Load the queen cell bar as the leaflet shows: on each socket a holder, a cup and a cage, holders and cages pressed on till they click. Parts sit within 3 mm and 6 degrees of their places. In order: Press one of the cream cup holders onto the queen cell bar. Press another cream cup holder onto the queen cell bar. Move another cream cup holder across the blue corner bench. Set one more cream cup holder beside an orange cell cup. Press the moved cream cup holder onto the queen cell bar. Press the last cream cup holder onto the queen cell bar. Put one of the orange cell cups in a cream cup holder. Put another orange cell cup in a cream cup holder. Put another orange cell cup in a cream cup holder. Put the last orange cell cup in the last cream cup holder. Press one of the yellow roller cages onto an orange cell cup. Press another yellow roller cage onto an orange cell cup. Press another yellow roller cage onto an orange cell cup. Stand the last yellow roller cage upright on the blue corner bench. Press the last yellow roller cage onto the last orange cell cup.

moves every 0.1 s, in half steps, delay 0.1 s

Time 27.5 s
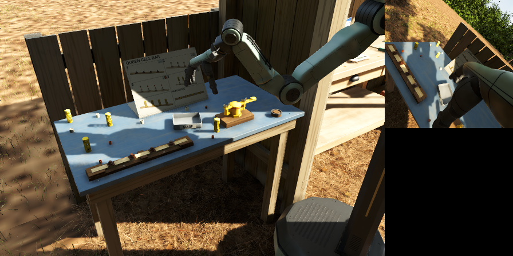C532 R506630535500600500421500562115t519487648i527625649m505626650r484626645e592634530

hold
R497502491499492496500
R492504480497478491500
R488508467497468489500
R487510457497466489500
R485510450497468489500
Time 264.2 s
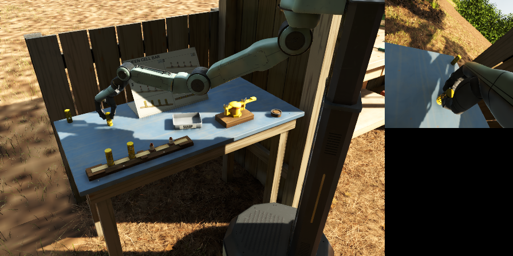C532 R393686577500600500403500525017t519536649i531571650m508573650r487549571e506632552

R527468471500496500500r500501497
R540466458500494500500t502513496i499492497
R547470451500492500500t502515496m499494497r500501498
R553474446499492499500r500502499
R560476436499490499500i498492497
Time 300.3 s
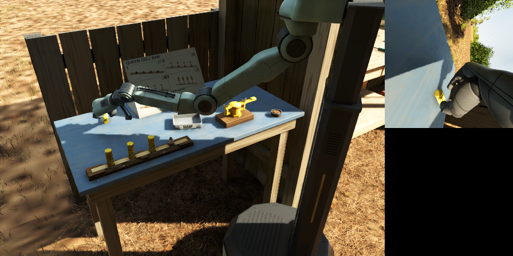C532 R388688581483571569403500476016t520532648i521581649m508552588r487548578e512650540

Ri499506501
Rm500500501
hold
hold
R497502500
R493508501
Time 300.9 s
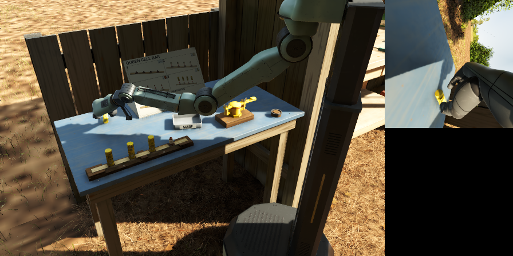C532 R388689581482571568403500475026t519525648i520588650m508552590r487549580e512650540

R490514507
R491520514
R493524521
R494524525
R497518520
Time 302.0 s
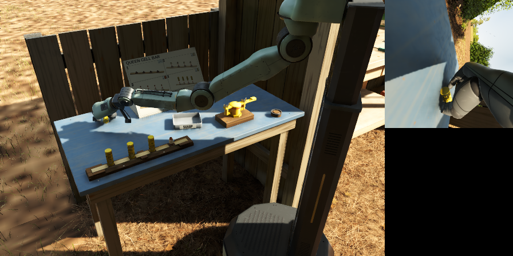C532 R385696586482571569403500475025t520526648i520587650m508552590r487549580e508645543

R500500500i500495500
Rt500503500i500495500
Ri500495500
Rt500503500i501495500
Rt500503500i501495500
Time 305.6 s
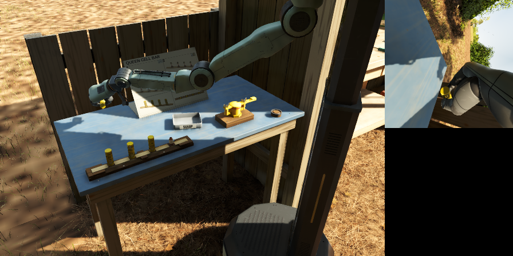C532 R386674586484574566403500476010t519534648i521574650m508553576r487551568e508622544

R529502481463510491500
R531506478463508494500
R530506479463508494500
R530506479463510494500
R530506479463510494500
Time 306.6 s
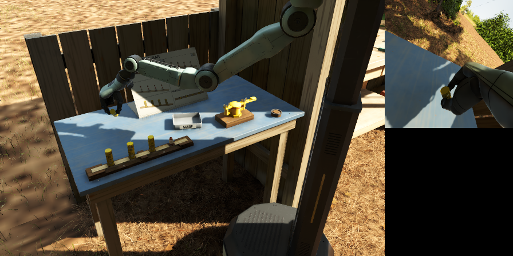C532 R402677571499600504400500494010t520534648i521574650m508554576r486552567e515628551

R533510479462510498500
R533508479463510499500
R533510479463508499500
R533510479462508501500
R533512479462508501500
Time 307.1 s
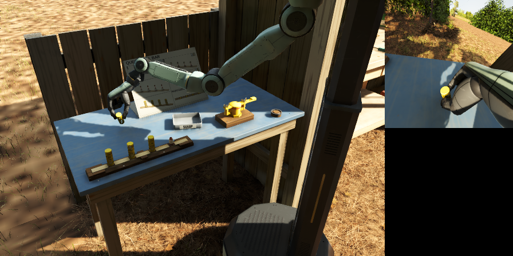C532 R411679564499595470400499503010t521534648i521574650m508554576r486552567e522635555

R533514479462508501500
R531510478463510502500
R533512479463510502500
R533512479465508504500
R521508485475504502500
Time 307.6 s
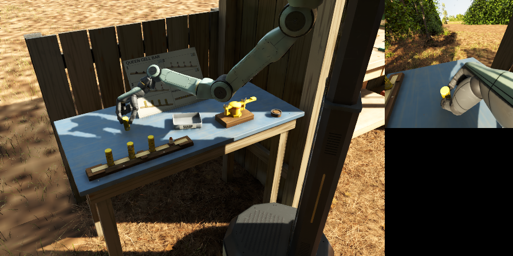C532 R420682556493579439401500512010t521534648i521574650m508554576r486552567e533643556

R509504494487502501500
hold
hold
hold
hold
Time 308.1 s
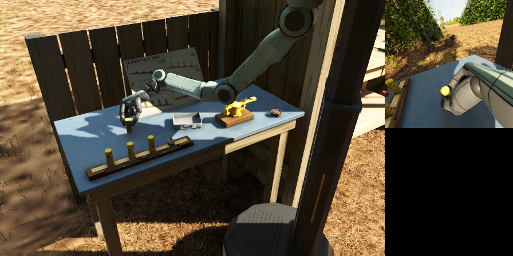C532 R422682554490571430401500514010t521534648i521574650m508554576r486552567e536646556

hold
R500514500
R501526499
R501524499
R500516500
R500508500
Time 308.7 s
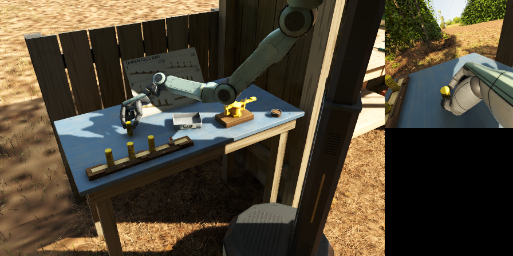C532 R423687554490571430401500514010t521534648i521574650m508554576r486552567e536646556

R500504500
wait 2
R500500500
hold
Rt500509498i501491497
Rt500503499i500497499
Rt500499500i500501500
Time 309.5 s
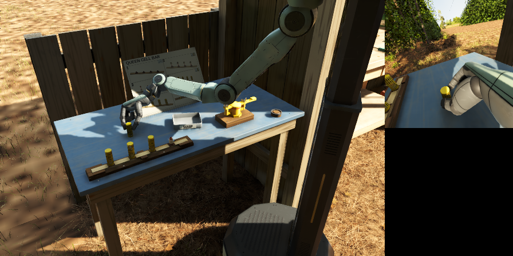C532 R423688554490571430401500514010t520534648i521574650m508554576r486552567e536646556

hold
Ri500501500
Rt501499500
Rt501497500i500503500
Rt500493500i499509500m500499503r500499504
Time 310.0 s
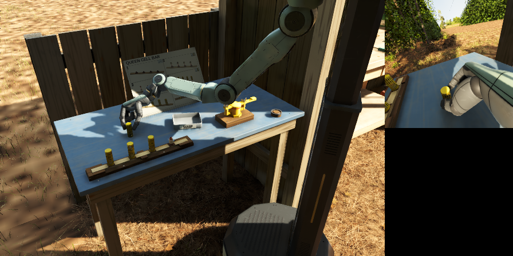C532 R423688554490571430401500514013t520533649i521576650m508554576r486552567e536646556

Rt499490500i498511500m500498505r501497507
Ri499510499m500499509r501497509
Rt499496500m500499509r501498508
Rt499500500i500502500m500500507
Rt500501500m500500505r500500503
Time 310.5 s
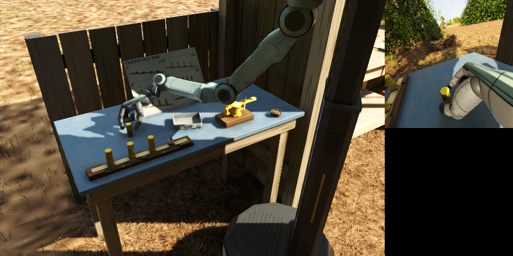C532 R423688554490571430401500514028t520523649i520588650m508552585r487548576e536646556

hold
Rr500500501
hold
Rr500500501
R500498500501500499500
R500490497514500497500
R499480496530500496500
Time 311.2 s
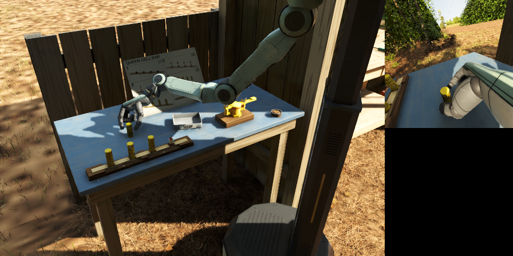C532 R423688554491572431401500514028t519524648i520589650m508552589r487548580e536646555

R499474493535500496500
R500470492537500495500
R500466492535500494500
R499466493535500494500
R499468493535498494500
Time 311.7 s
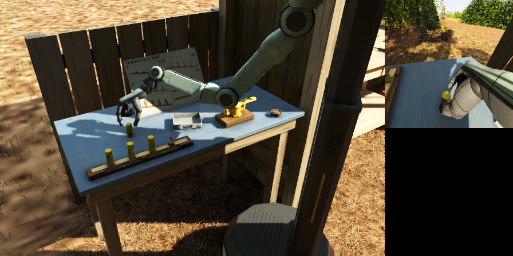C532 R423681553493590456401500515028t520524649i520589650m508552589r487548580e536648549

R500468492535498496500
R499468490535500496500
R500470489535500494500
R500476492531500495500
R499486493524500496500
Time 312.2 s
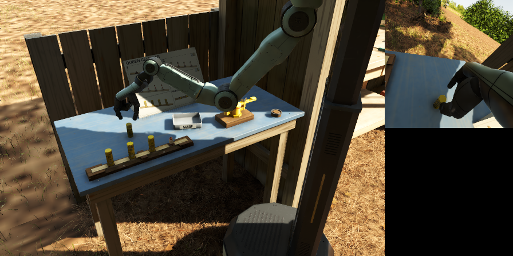C532 R423673553498599488401500515028t520524649i520589650m508552589r487548580e533647542

R499494496514498497500
R500496500
hold
hold
hold
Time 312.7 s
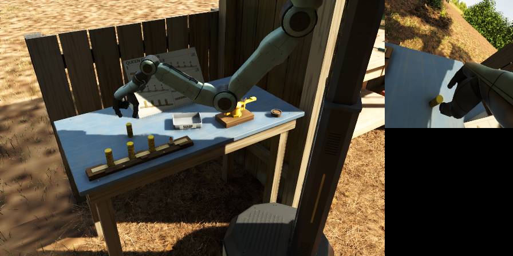C532 R423671552500600500401500514028t520524649i520589650m508552589r487548580e532647539

Rt500496501i500505501m500500505
Rt500485502i501516502m499506527
Rt500473501i504526501m498533551
Rt500472499i508526499m497560552
Rt500477497i507519497m498562532
Ri507511497m503540509
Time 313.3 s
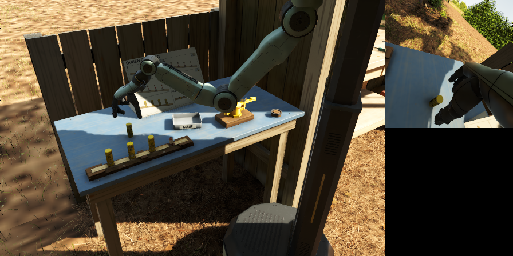C532 R423671552500600500401500514092t519495650i525618651m505594647r487548580e532647539

Rm503521501
Rm503509500
R500502500t500501501i501500500m501496500
R500508500t500505501i501497499m500489499
R500512500t500508501i501494499m500489499
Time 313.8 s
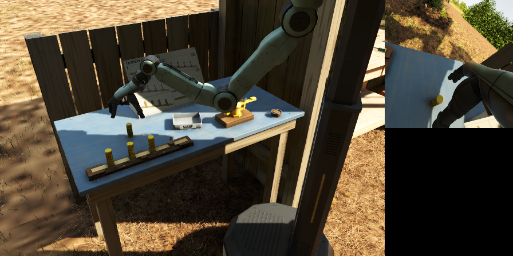C532 R423671552500600500401500514114t520487648i530620651m508621650r487548580e532647539

R500512500t500511501i500492499m500491500
R500512500t500510501i500491500m500491501
Rt500507499i500490500m500489500
Rt500506499i500489500m500489500
R500500500t500507499i500489500m500489500
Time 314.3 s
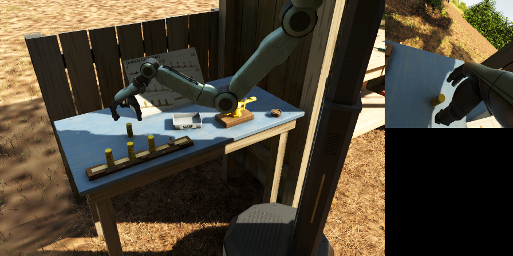C532 R423674552500600500401500514085t520501649i531606650m508604650r487548580e533647539

Rt500510500i500489500m500489500
Rt500511500i500489500m500490500
Rt500511500i500495500m500495500
Rt500511500i500495500m500497500
Rt500499500i500499500
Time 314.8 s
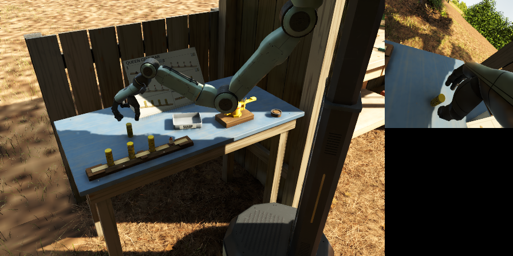C532 R423674552500600500401500514056t520516649i531592650m508590650r487548580e533647539

Rt500502500i500495500m500496500r500500499
Ri500498500m500499500r499500500
R500504500t500506500i500496500m500498500
R501516499t500506500i500495500m500496500
R501530499t500505500
R500540497t500505500r501500500
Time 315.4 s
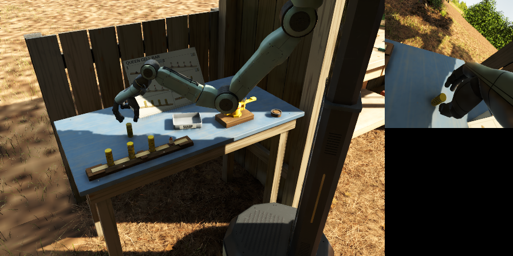C532 R423677552500600500401500514043t520523649i531585650m508585650r486548580e533648539

R501542499t500505500
R501538499t500502500i500499500m500499500
R500526500t500506499i500497499m500497499r500500498
R500512500t500502500i500501500m501500500r499500500
Ri500501500m500501500
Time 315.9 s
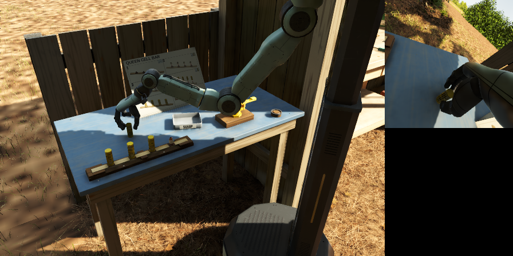C532 R423686552500600500401500514034t520529648i531582650m508582649r487548579e536649538

Rr500500501
Rt499502500i500498500m500498500
Rt500505500i500495500m500496500
Rt500505500m500496500
Rt500505500i500495500m500496500
Rt500504500i500495500m500496500
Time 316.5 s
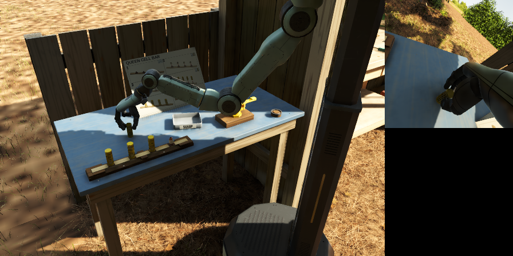C532 R423686552500600500401500514025t520534649i531578650m508579650r487548580e536650538

Rt500504500i500495500m500496500
Rt500504500i500495500m500496500
Rt499500500i500499500m500496500
Rt500502499i500499500m500499500
Rt500509498i499497499m500498499r500500498
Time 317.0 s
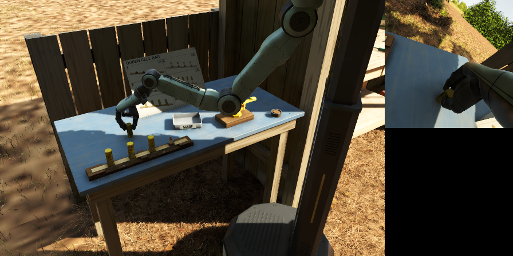C532 R423686552500600500401500514020t520535649i531574650m508575650r487548580e536650538

Rt501514496i499495498m500497498r500500496
Rt501512497m500496498
Ri499494498m500494498r500500496
Ri499493498r500500497
Rr500500497
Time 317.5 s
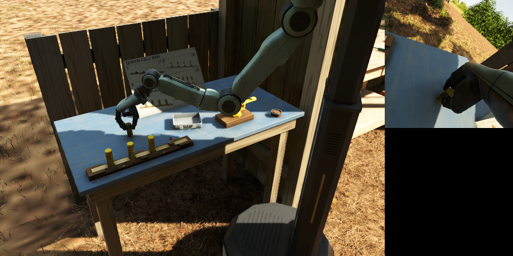C532 R423686552500600500401500514017t520538648i531574650m508575650r487548575e536650538

Rt501511497r500501497
Rt501512497r500501497
R506494497r500501497
R520476489m499494497r500501497
R540460478500498500500t501513496
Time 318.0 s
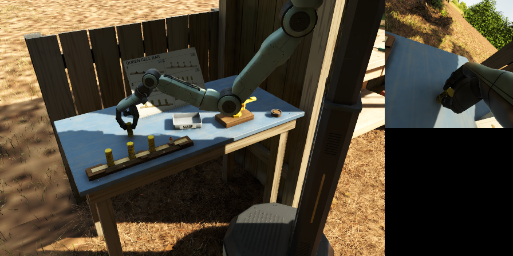C532 R424685551500600500401500514017t520538649i531573650m508575650r487550570e536650538

R566454467500494500500t502514496i499493498m500493497r500501498
R581454457499492499500t502515496i499492498r500502499
R588458453500492497500
R590462452500490497500
R591466453500490497500
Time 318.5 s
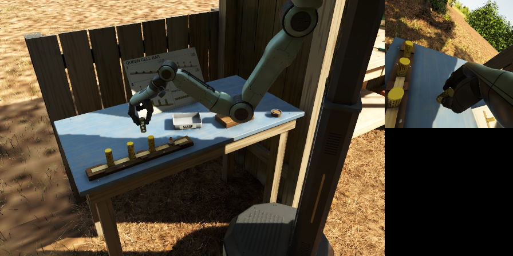C532 R444673541499600500400499508017t520538649i531573650m508575649r486552568e548656534

R593466452499492496500
R593468449499492496500
R586474453499492499500
R567484466500492497500
R546492478499492496500
